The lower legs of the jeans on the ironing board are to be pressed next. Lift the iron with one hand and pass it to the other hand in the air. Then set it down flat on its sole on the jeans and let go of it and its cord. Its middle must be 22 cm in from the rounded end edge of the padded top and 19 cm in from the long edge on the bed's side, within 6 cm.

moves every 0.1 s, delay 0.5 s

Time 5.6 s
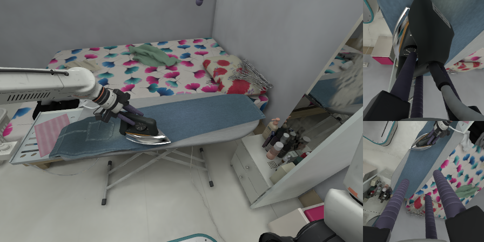C547 R504520379476597508403477489062e577498304 L450624378553583519450512586045e383529283

L516451515500500496500
L522452510500500496500
L526454506500500496500
L529457503
L531458500
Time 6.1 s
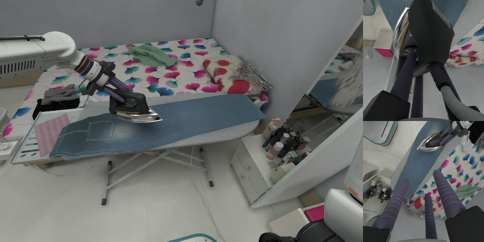C547 R504520379476597508403477489062e577498304 L442602390558580516453517586045e386530285

L533459497499500499500
L534459496
L534459494e521491505
L534460493
L535459491
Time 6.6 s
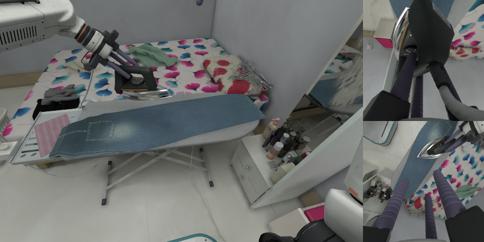C547 R504520379476597508403477489062e577498304 L454578396563577515454520587045e395525289

L535460490
L535460489
L534462489
L529466490
L522474492
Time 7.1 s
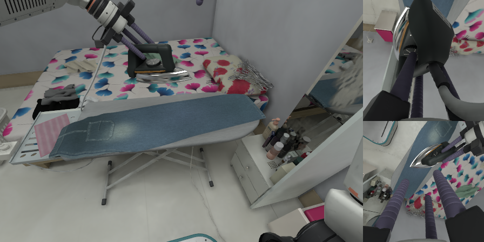C547 R504520379476597508403477489062e577498304 L472559395564576514455522587045e406518290

L512483495
hold
hold
hold
hold
